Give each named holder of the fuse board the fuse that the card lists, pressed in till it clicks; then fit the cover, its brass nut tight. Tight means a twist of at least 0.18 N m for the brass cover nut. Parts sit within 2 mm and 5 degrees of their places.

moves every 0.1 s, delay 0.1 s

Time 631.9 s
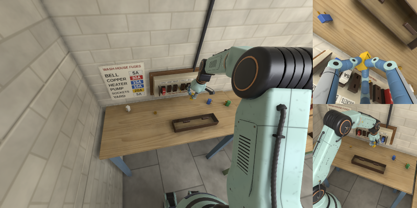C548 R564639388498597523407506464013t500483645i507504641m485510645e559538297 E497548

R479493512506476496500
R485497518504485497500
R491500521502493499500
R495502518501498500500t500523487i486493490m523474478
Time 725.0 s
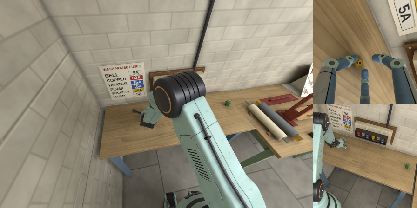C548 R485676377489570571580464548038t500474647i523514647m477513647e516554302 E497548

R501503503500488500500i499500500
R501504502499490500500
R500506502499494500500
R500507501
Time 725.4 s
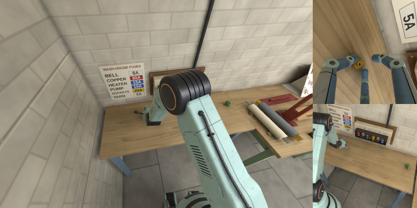C548 R484677378477570567570464561036t500474647i523513647m477513647e520555304 E497548

R499505500
R499503500
hold
Rt500499500
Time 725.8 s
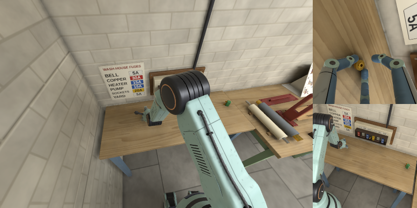C548 R484679378476570567569464563036t500475647i522513647m477513647e520556306 E497548

hold
Rt500498500
Rt500499500m501500500
R501502500t500503499i495497498m505497498
Rt500506498i493495497m508496497
hold
Rt500503500i497498499m504498499
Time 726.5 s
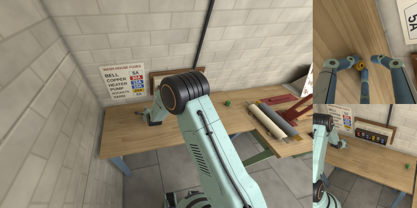C548 R484680378476571567569465563029t500477645i519511645m481511646e520556306 E497548

Rt500501501i501501501m501498500
Rt500501500m500497500
Rt500502500i500500501m502496499
hold
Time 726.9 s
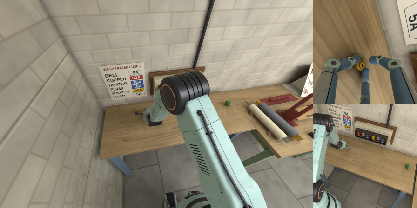C548 R484680378476571567569465563027t500478646i517510645m481512646e520556306 E497548

hold
hold
hold
R499499501
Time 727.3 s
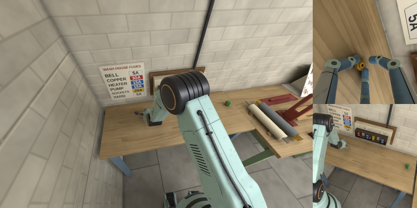C548 R484680378476571567569465563026t500479646i516509645m481512646e520556306 E497548

R500498501
R500495500498500499500
R500493499494500497500
R500494499489499498500
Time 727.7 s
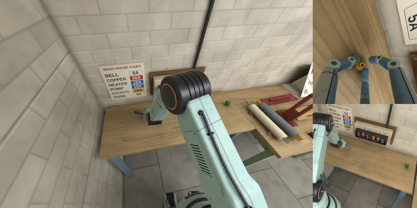C548 R484679378477573565569465564026t500478646i516509645m481512646e520555305 E497548

R501496499483499499500
R502498499480498500500t500503499i499500500m504496499
R501499498479497501500
R502501498479498499500t500503499i498499499m504499499
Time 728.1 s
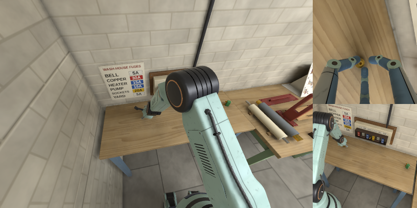C548 R485678377476586544567481572022t500480646i516509645m483509645e523552304 E497548

R501500499480498497500t500502501i500500501m501501501
R502501499480498495500t500501500i499499500m501500500
R501502498481498493500t500500501i501500502m499501502
R501502498482498491500t500502499i498498499m503498499
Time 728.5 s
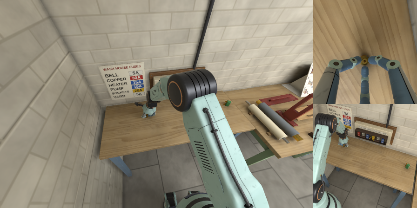C548 R485678375480597516564501577019t500482646i515509646m485509646e525556308 E497548

R500501498484498490500t500499501i501501501m499501501
R500501498491499494500t500500501i500500501m499500500
R500501499497500498500t500499501i501501501m498501501
hold
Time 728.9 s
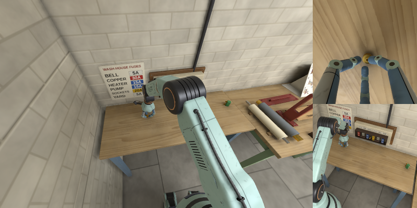C548 R486678374490599498563508577020t500482647i515509646m485509646e522564311 E497548

hold
R500500500
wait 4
R500498501t500497500i503502500m497502500
R499495502500501499500t500490500i510507500m491505500
R497495505499502497500i509506500
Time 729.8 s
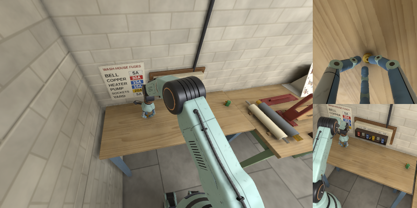C548 R486678374490599498563508577021t500481647i516509647m484509647e522565312 E497548

R495498508499503495500i506503500
R495500509499504494500
R495499509499504494500
R497499507500504496500
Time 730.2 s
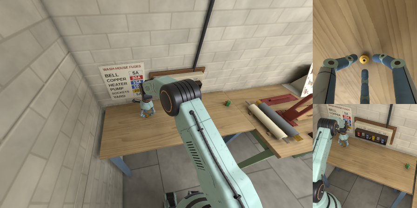C548 R484677377496600497567505574040t500472647i524514647m476514647e520569312 E497548

R498500505500503497500
hold
hold
hold
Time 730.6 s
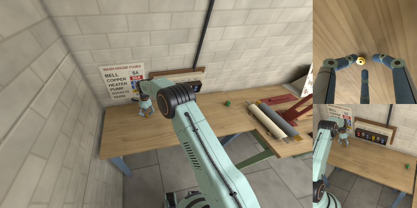C548 R483677379501600496570502571040t500472647i524514647m475514647e518573313 E497548

R500502500
R500504500
R499506500
R499507500
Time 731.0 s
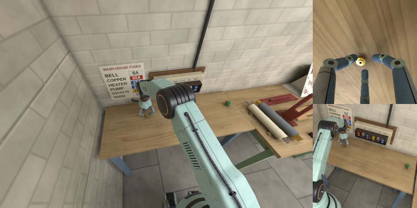C548 R483678379501600496570502571040t500472647i524514647m475514647e517573314 E497548

R500508500
R500507500
R500506500
R500504500500499500500
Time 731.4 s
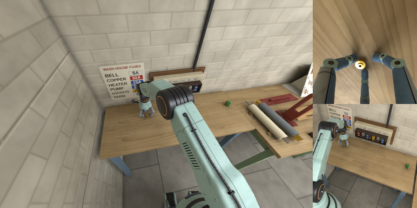C548 R483681379501600496570502571040t500472647i524514647m475514647e517575314 E497548

R500502500
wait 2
Rt500503499i499499500m502499499
Rt500506498i495497498m507496498
Rt500506498i494496498m507496497
Rt500505499i494497498m506497498
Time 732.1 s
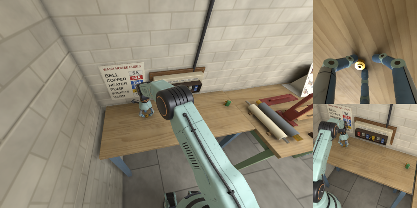C548 R483681379501600496570502572038t500473646i524514646m476514646e517575314 E497548

Ri496498499m504498499
Rt500501500i499500500m501499500
Rt500501500i500500501m500498501
Rt500502500i500500501m500498500
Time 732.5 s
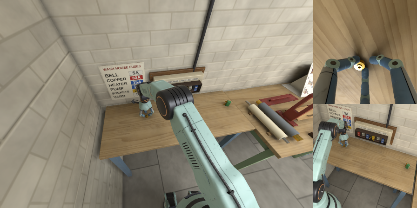C548 R483682379501600496569502572026t500478645i517510644m482511644e517576314 E497548

Rm501498500
Ri498499500m502498500
Rt500502499m503498499
Rt500503499
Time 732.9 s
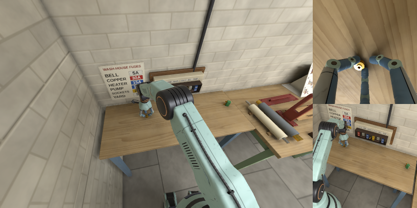C548 R483682379501600496569502572025t500479646i517510645m482511646e517576314 E497548

Ri499499500
R500499500m502498499
R500498500t500502500i499499500m502498500
R500495500501500500500i498499500m503498500
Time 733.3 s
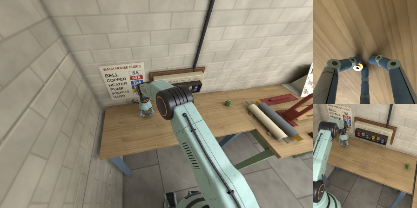C548 R483681379501600496569502572021t500481645i516509645m484509645e517576314 E497548

R500493499503500501500i499500500m501499500
R500492499507500502500
R501492499512501504500t500501500m501500500
R501493497515500506500t500500502i501500502m499501502
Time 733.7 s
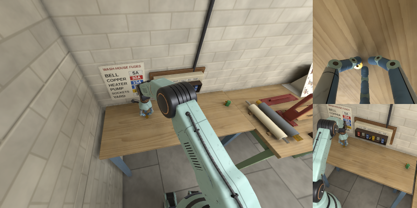C548 R483679379499600504570498572018t500483645i514509645m486508645e518570312 E497548

R501494496515500509500t500500501i499499500m501500500
R501497497515500511500i500500501m499500501
R502499497515501512500t500503499i497498499m503498499
R502500497513501510500t500500501i501500501m499500501
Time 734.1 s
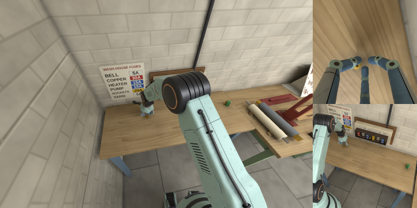C548 R483677379486595526571491570018t500483646i515508646m485509646e521558307 E497548

Rt500499501
hold
hold
hold
